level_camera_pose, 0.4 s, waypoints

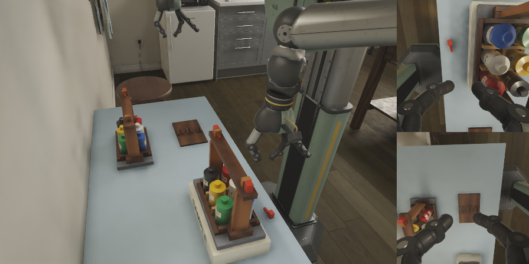R -109 291 1091, 0 100 1, 95 0 31, 25, tips 0 -22 145, 23 103 129, 0 20 146, -23 102 129. L 171 442 535, -4 100 0, -98 -4 -20, 22, tips 0 21 145, 23 -101 131, 0 -19 147, -23 -99 132. Base. Camera 657, 0 57 82, 100 0 0
R473573523500600501595500531025t500500500i500500500m500500500r500500500 L543611384496600500402496480022t500500500i500500500m500500500r500500500 B500500500

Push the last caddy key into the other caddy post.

R473573523500600501595499531025t500501500i500499501r500499500 L553649379497600497408497461022i500498498r500497497
